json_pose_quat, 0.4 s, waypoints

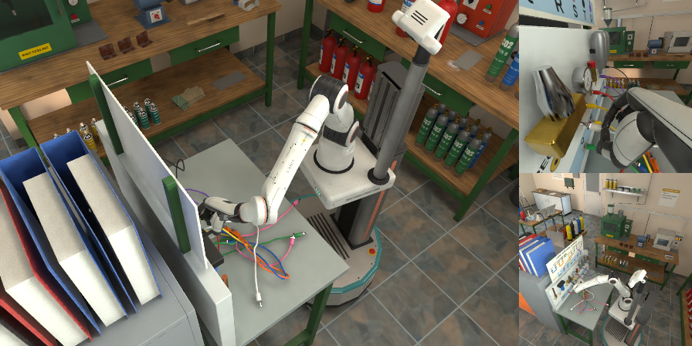R 706 185 186, 60 4 -80, 8 -100 1, 0, tips 26 58 155, 28 77 157, 10 64 89, -15 61 80, -31 60 72. Base. Camera 831 953 1409, -26 -58 -77, -92 39 1
{"arm": {"position": [0.706, 0.185, 0.186], "rotation": [0.010, -0.948, -0.041, -0.315], "gripper": 0.000, "thumb": [0.026, 0.058, 0.155], "index": [0.028, 0.077, 0.157], "middle": [0.010, 0.064, 0.089], "ring": [-0.015, 0.061, 0.080], "little": [-0.031, 0.060, 0.072]}, "base": [0.000, 0.000, 0.000]}

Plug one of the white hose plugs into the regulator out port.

{"arm": {"position": [0.706, 0.185, 0.188], "rotation": [0.012, -0.947, -0.042, -0.319], "thumb": [0.026, 0.072, 0.147], "index": [0.029, 0.064, 0.148], "middle": [0.009, 0.064, 0.090], "ring": [-0.015, 0.062, 0.079], "little": [-0.030, 0.059, 0.073]}}
